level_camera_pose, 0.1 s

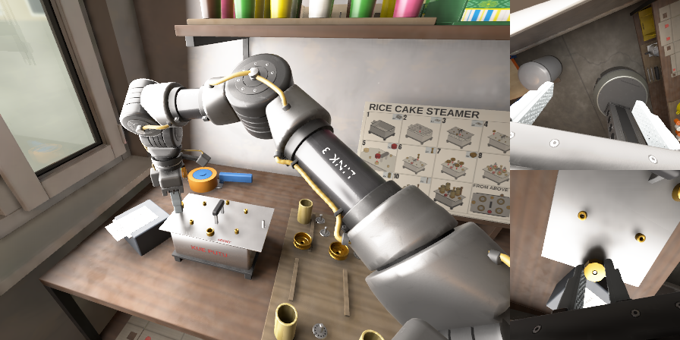R -205 408 488, 0 100 0, 31 0 -95, 26. L -502 260 -57, 0 100 0, 76 0 65, 110. Base. Head -34 32. Camera 541, 0 53 85, 100 0 0
R449602372500600500531500405026 L375565236500600500576500565110 B500500500 E500500

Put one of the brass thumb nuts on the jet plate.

R449602372499600501483500401000
